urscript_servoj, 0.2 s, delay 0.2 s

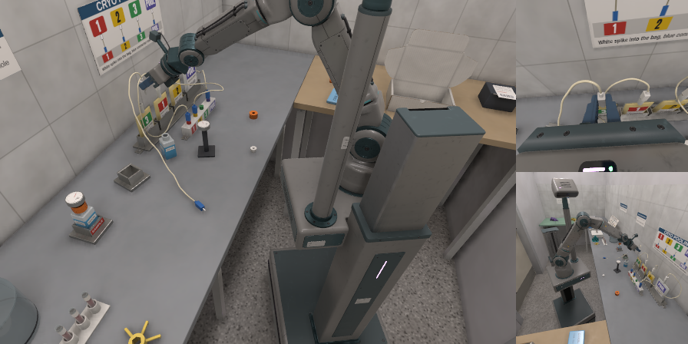R joints -60 28 8 95 -33 4 30, 342 647 231, 31 74 -60, 92 -39 0, 13. Torso joints 515. Base. Camera -594 397 711, 72 -9 -69, -10 -99 3
servoj([-1.0462, 0.4930, 0.1448, 1.6560, -0.5780, 0.0769, 0.5287])
rq_move(225)
set_torso([0.515])
set_base([0.000, 0.000, 0.0000])

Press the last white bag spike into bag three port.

servoj([-1.1044, 0.5680, 0.0739, 1.5826, -0.5753, 0.0544, 0.5493])
rq_move(255)
set_base([0.000, 0.000, 0.0002])
